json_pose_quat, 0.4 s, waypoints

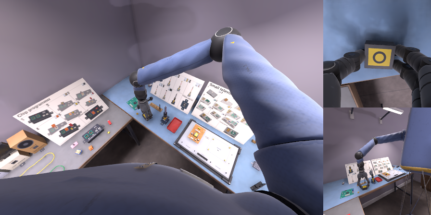R 549 257 818, -1 -1 -100, -61 -79 1, 48, tips 0 -32 182, 15 39 184, -15 39 183. Base. Head 14 54. Camera 128 17 1570, 56 14 -81, 24 -97 0
{"arm": {"position": [0.549, 0.257, 0.818], "rotation": [0.005, 0.946, -0.324, -0.005], "gripper": 0.048, "thumb": [0.000, -0.032, 0.182], "index": [0.015, 0.039, 0.184], "middle": [-0.015, 0.039, 0.183]}, "base": [0.000, 0.000, 0.000], "head": [0.243, 0.947]}

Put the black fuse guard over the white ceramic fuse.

{"arm": {"position": [0.522, 0.243, 0.863], "rotation": [0.007, 0.949, -0.316, -0.004], "gripper": 0.033, "thumb": [0.000, -0.015, 0.178], "index": [0.015, 0.024, 0.181], "middle": [-0.015, 0.025, 0.181]}}
